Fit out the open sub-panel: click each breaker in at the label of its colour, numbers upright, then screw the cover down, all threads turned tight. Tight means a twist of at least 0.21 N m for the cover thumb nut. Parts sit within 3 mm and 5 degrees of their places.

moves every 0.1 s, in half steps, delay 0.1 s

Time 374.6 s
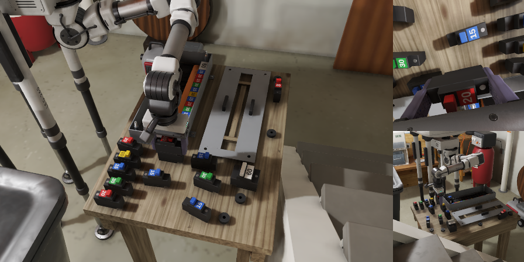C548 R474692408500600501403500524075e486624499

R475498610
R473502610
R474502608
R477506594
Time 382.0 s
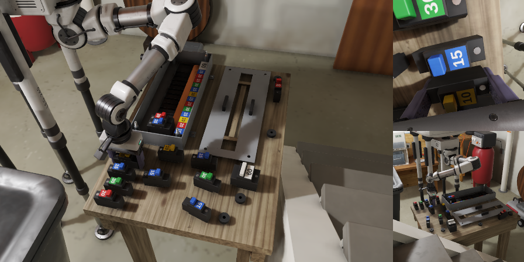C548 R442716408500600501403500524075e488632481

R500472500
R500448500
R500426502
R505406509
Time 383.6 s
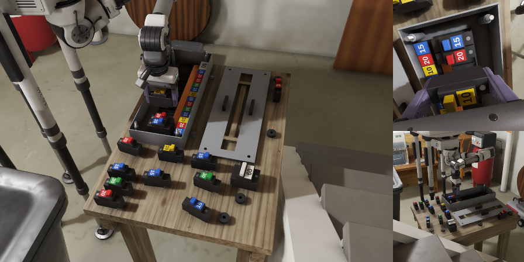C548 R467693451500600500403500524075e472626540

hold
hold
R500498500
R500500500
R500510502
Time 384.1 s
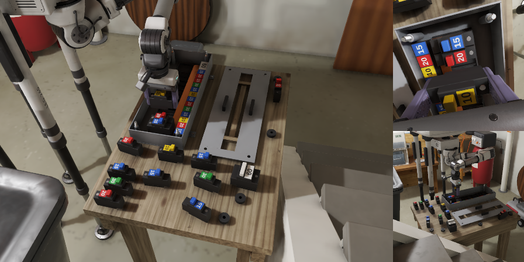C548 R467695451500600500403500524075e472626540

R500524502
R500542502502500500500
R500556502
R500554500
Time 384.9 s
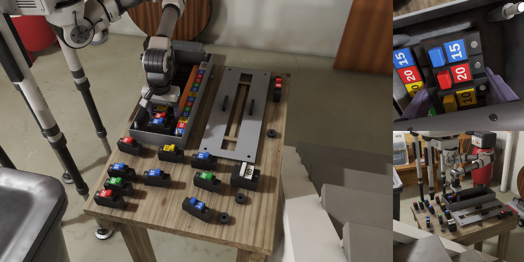C548 R467712451500600501403500524075e475634538

R500522500
R500524500
R500530502
hold
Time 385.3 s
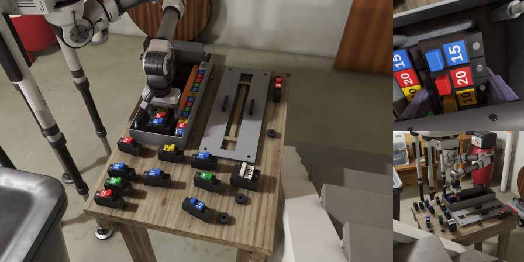C548 R467713451500600501403500524075e476635537

hold
R500526502
R500520502
R500512502
R500504500
R500500500
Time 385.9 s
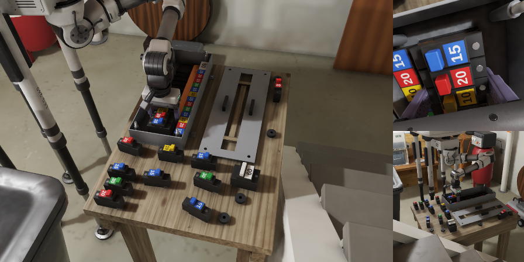C548 R467713451500600501403500524075e476635538

R500498500
hold
hold
R500500500500500500510
R500500500500500500504
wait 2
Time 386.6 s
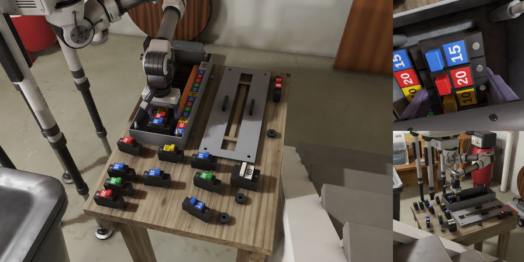C548 R467713451500600501403500524077e476635538

hold
hold
R500498500
R500496500
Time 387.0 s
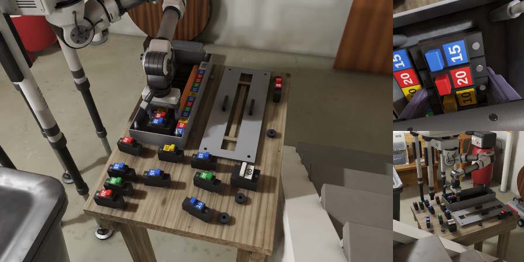C548 R467713451500600501403500524079e476635538

R500486500
R500474500
R500448500
R501428494500500500503
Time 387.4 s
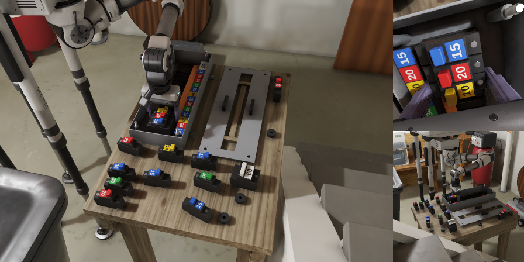C548 R467709451500600501403500524079e475633538

R498430464500498500500
R497446425500498500505
R498472397500496500500e549490391
R497492383500496500503
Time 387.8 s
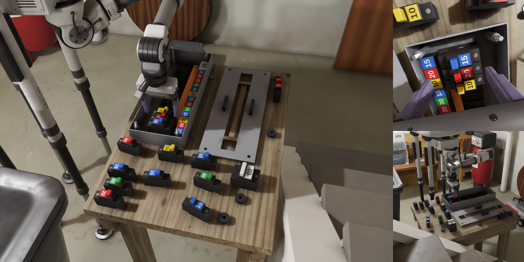C548 R467695437501600501403500522084e480625524

R496500379500496500500
R496500379500496500500
R496500379498496500500
R498502381498496500504
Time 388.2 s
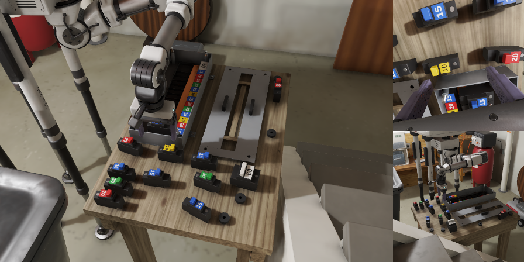C548 R466695413500600502402500520087e486625503

R498502393498496500500
R498504411498496500500
R500514448
R502522480
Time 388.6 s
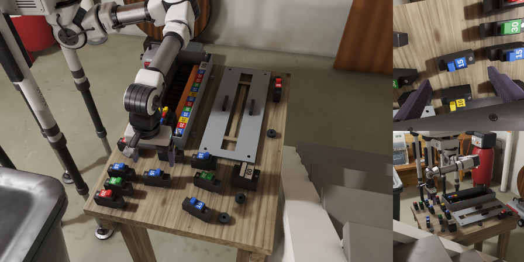C548 R465695392500600501401499517091e486627480

R502516496
hold
hold
hold
R500510502
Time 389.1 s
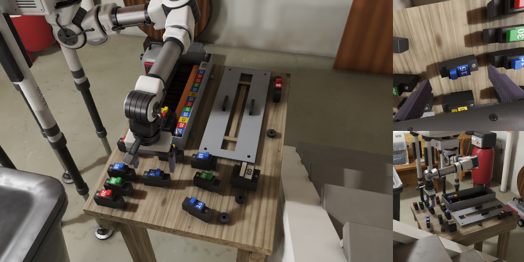C548 R465698391500600501401500517091e487629478

R500520502
R500538502
R500554500
R502562500
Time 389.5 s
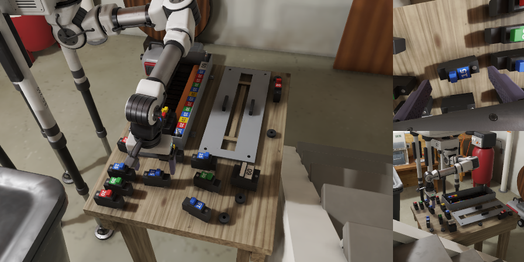C548 R465704391500600501401500517091e487632477

R500560500500500500474
R500544500
R500526500
R502512500
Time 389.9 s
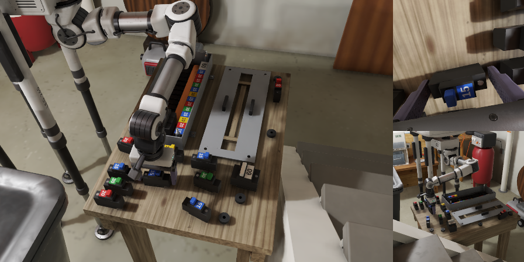C548 R465715391500600501401500517090e488637476

hold
hold
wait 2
R500490500
R500472500
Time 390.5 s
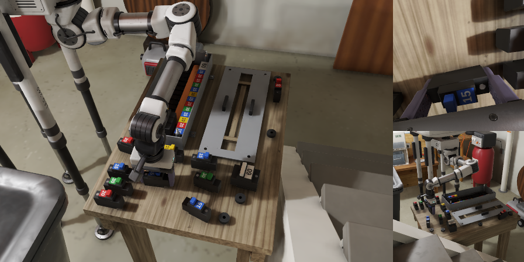C548 R465716391500600501401500517075e488638476

R500444500
R500420502
R500404514
R501400530
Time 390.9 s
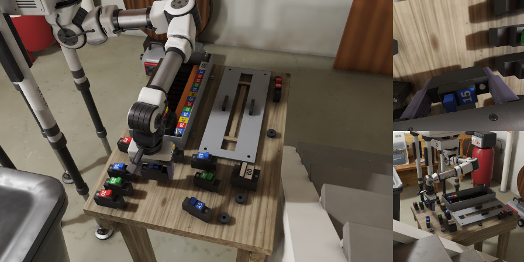C548 R465702392500600501401500517075e487629479

R502432567500502500500
R504472601500504500500
R506496620502504500500e496500620
R508500624502504500500
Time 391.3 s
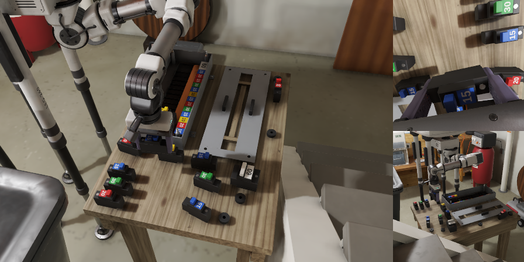C548 R466691405501600500402501518075e486623493

R506502621502504500500
R506502621500504500500
R506502623500504502500
R506502620502504502500
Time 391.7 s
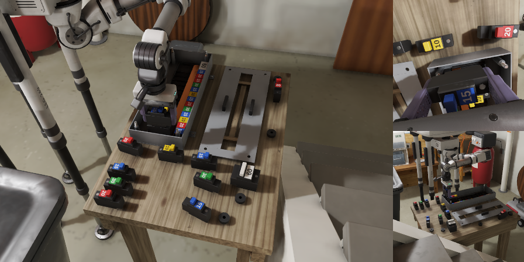C548 R468691432501600500402501521075e481624520

R506504605502504500500
R504508587
R502516553
R502522518
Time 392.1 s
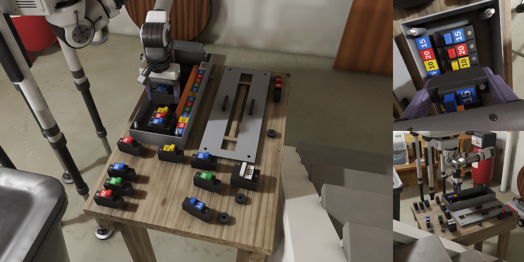C548 R469691454501600500403501524075e469627544

R500516502
R500506500
hold
hold
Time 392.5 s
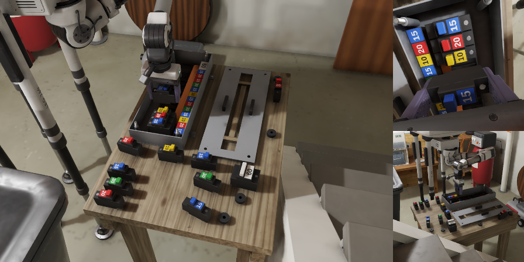C548 R469695457501600501403500524075e468628546

R500512500
R500526500
R500542502
R502554502
